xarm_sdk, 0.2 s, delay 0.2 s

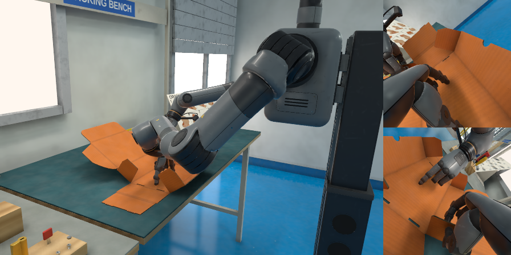R 590 -140 890, 22 -2 -98, 7 100 -1, 0, tips 14 36 108, 24 50 109, 6 46 65, -13 42 58. L 500 11 837, -1 -2 -100, 1 100 -2, 60, tips 18 7 122, 28 -95 126, 6 -44 75, -13 -40 67. Base. Camera -16 931 1299, 39 -89 -24, -91 -41 4
right.set_servo_cartesian([590.0, -140.0, 890.0, -179.6, 12.8, 176.2])
right.set_gripper_position(0)
right.move_thumb(14.0, 35.6, 107.7)
right.move_index(24.2, 50.4, 109.1)
right.move_middle(5.6, 46.5, 65.2)
right.move_ring(-13.4, 41.6, 57.8)
left.set_servo_cartesian([500.4, 11.1, 837.0, -178.9, -0.4, 179.4])
left.set_gripper_position(534)
left.move_thumb(17.6, 7.2, 122.2)
left.move_index(28.0, -95.3, 126.0)
left.move_middle(5.6, -43.9, 75.0)
left.move_ring(-13.1, -40.4, 66.5)
base.move(0.0, 0.0, 0.0)

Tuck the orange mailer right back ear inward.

right.set_servo_cartesian([535.9, -136.7, 865.4, -179.6, 11.5, 176.7])
right.move_thumb(19.6, 51.2, 98.9)
right.move_index(23.3, 37.8, 98.5)
right.move_middle(5.6, 45.5, 64.3)
right.move_ring(-13.3, 42.0, 57.3)
left.set_servo_cartesian([499.4, 14.3, 826.9, -179.7, -0.4, 179.6])
left.set_gripper_position(402)
left.move_thumb(18.3, 5.9, 123.0)
left.move_index(27.0, -88.4, 127.2)
left.move_middle(5.6, -43.9, 74.3)
left.move_ring(-13.1, -40.3, 65.8)
base.move(-0.1, 0.0, 0.0)
